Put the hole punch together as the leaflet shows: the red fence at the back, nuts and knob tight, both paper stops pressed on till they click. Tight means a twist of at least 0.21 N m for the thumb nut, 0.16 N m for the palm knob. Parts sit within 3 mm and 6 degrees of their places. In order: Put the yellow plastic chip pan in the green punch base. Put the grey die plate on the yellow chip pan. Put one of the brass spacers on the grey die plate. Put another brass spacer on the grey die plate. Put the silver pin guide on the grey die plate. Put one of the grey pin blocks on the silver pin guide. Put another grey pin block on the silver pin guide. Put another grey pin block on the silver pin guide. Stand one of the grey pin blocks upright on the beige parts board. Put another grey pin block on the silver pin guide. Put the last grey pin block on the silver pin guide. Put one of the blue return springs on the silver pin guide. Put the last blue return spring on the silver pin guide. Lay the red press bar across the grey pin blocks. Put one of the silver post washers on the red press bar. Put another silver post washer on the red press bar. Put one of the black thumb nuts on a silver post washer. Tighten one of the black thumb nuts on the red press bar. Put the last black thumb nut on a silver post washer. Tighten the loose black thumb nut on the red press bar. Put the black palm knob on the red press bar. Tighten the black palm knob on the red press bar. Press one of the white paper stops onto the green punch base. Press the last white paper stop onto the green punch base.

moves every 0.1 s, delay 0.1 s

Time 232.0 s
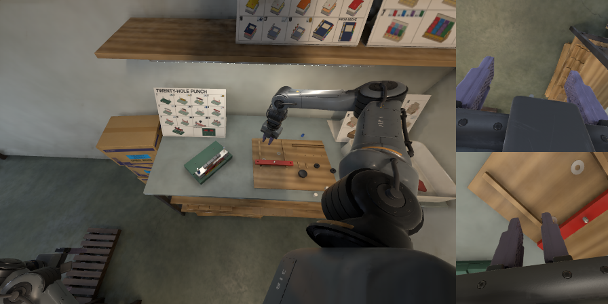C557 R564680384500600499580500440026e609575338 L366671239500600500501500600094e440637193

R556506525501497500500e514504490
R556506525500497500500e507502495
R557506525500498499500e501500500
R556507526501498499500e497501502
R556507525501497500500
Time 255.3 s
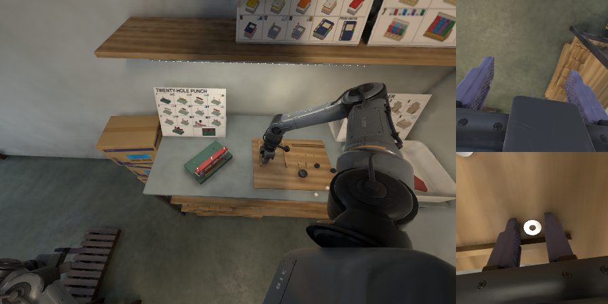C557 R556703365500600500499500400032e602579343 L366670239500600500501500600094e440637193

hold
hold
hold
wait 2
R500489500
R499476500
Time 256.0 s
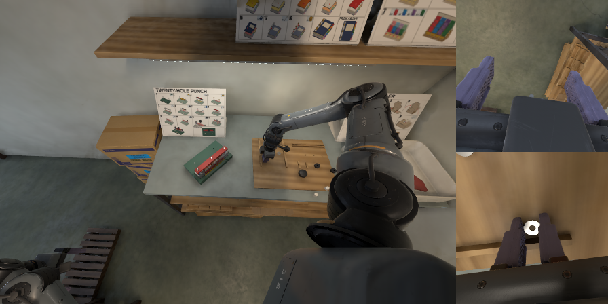C557 R556701365500600500499500400021e603578342 L366670239500600500501500600094e440637193

R491465498
R480461494
R463468489
R448477486
R441483484e462505521
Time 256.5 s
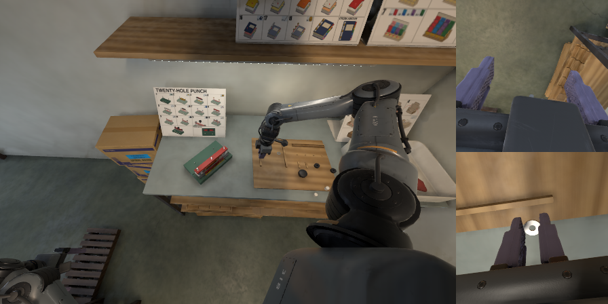C557 R541684361500600500499500400021e602576343 L366670239500600500501500600094e440637193

R441484483
R441484485
R442486483
R441486483
R441488483
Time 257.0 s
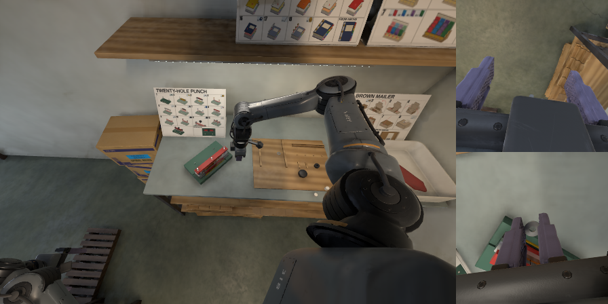C557 R509676352500600500499500400019e576579352 L366670239500600500501500600094e440637193

R441492483e442502505
R440495483e441501501
R440497483e440498497
R443499483e441493493
R451498486
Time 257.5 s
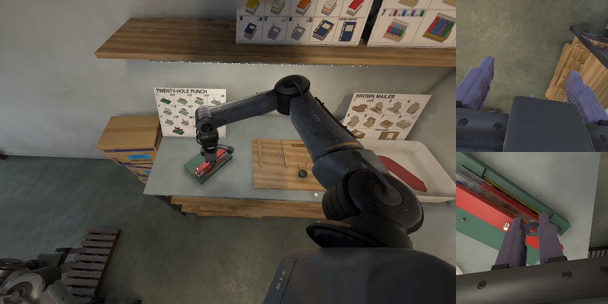C557 R476673343500600500499500400019e544577352 L366670239500600500501500600094e440637193

R460498489
R472500492
R482500495
R492500498
hold
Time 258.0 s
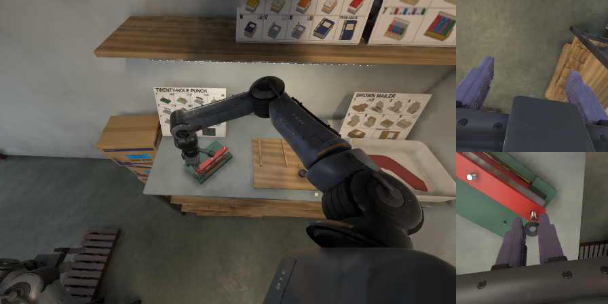C557 R462672340500600500499500400019e530577348 L366669239500600500501500600094e440637193

R500500500
hold
R500500500
R501502500
R502504500
R502505500
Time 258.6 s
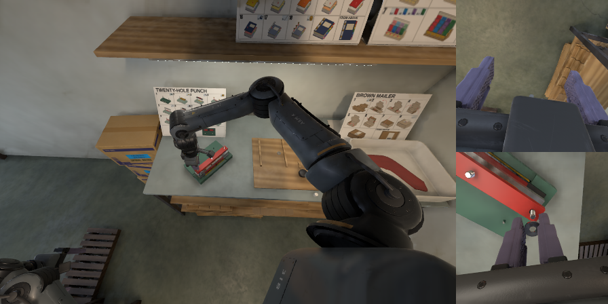C557 R462672340500600500499500400019e530578348 L366670239500600500501500600094e440637193

R502505499
R502505499
R502505500
R501505501
R500505500
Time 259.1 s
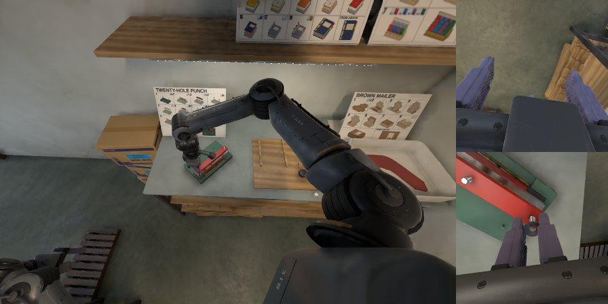C557 R463675339500600500499500400019e531579348 L366670239500600500501500600094e440637193

R500506500
R500506500
R500505500
R500505500
R500505500
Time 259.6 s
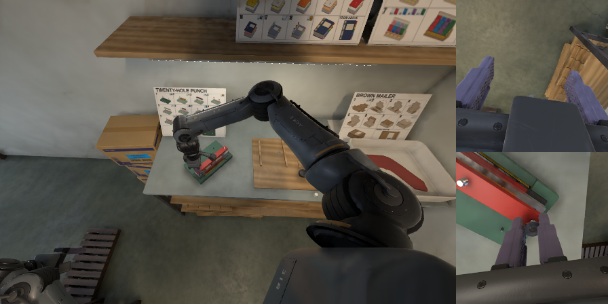C557 R463678339500600500499500400019e530581348 L366670239500600500501500600094e440637193

R500505500
R500505500
R500505500
R500505500
R500505500
